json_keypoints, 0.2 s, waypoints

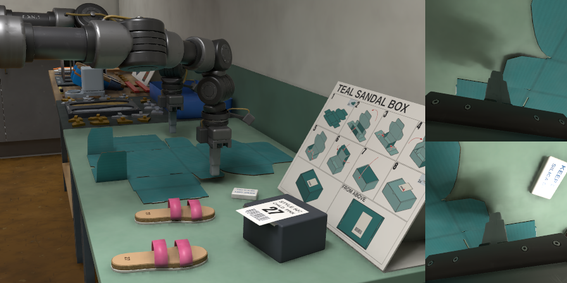R 660 -151 38, 0 0 -100, -10 -100 0, 0. L 700 275 38, 0 0 -100, -10 -100 0, 0. Base. Camera 151 -1279 463, 39 88 -27, 91 -40 1
{"right": {"points": [660.8, -151.6, 157.7, 661.4, -141.3, 37.7, 659.5, -161.2, 37.7]}, "left": {"points": [700.3, 275.1, 157.9, 698.9, 265.0, 37.9, 700.9, 284.9, 37.9]}, "base": [0.0, 0.0, 0.000]}

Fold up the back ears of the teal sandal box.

{"right": {"points": [660.4, -150.9, 148.1, 661.0, -140.6, 28.1, 659.1, -160.9, 28.0]}, "left": {"points": [700.3, 275.7, 148.5, 698.9, 265.7, 28.5, 700.8, 285.6, 28.5]}, "base": [-0.1, 0.0, 0.000]}
